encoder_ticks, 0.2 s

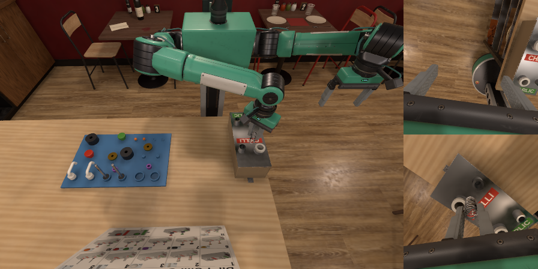R joints 113 0 -102 79 -65 83 -64, 555 125 207, -1 -1 -100, -65 -76 1, 22. L joints 118 67 -91 104 -72 111 -139, 502 402 317, 0 0 -100, 0 -100 0, 110. Torso joints 605. Base. Camera 987 -64 758, -62 -1 -79, -1 100 -1
3329,2043,884,2947,1306,2998,1315,22,3394,2806,1015,3236,1226,3314,468,110,605,0,0,2048

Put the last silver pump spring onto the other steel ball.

3316,1992,887,2892,1301,2997,1314,0,3394,2806,1015,3237,1227,3313,469,110,604,0,0,2048
